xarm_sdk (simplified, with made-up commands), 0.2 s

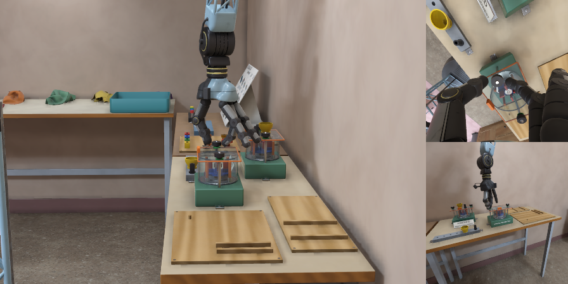R 551 -28 147, 0 -1 -100, 67 -74 0, 35, tips 0 -31 176, 30 114 166, 0 28 178, -30 110 168. Camera 4 -1648 484, 31 93 -20, 95 -31 0
arm.set_servo_cartesian([550.9, -28.0, 147.5, 179.9, 0.4, 42.4])
arm.set_gripper_position(197)
arm.move_thumb(0.0, -30.5, 175.8)
arm.move_index(30.3, 114.3, 165.8)
arm.move_middle(0.0, 28.1, 177.7)
arm.move_ring(-30.3, 110.4, 167.8)

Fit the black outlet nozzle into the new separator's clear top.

arm.set_servo_cartesian([551.0, -28.0, 153.8, 179.9, 0.4, 42.4])
arm.set_gripper_position(173)
arm.move_thumb(0.0, -27.8, 175.8)
arm.move_index(30.3, 124.8, 156.9)
arm.move_middle(0.0, 25.9, 177.2)
arm.move_ring(-30.3, 124.5, 157.0)
